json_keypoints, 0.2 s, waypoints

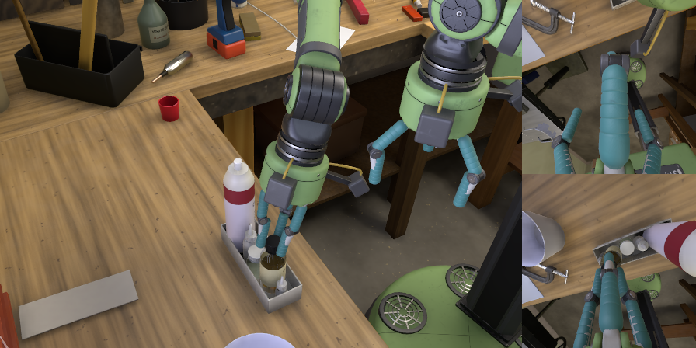R 615 -124 109, 27 2 -96, 0 -100 -2, 23. L 482 -6 245, 0 0 -100, 0 -100 0, 102. Camera 918 244 677, -45 -59 -68, -80 61 0
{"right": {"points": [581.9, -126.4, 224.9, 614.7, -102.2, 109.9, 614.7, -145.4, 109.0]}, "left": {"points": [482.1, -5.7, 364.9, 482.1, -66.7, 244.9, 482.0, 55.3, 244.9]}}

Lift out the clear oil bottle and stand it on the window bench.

{"right": {"points": [582.6, -126.9, 263.8, 615.5, -105.7, 148.9, 615.5, -143.2, 148.1]}, "left": {"points": [482.0, -5.7, 365.0, 482.0, -66.7, 245.0, 482.0, 55.3, 245.0]}}
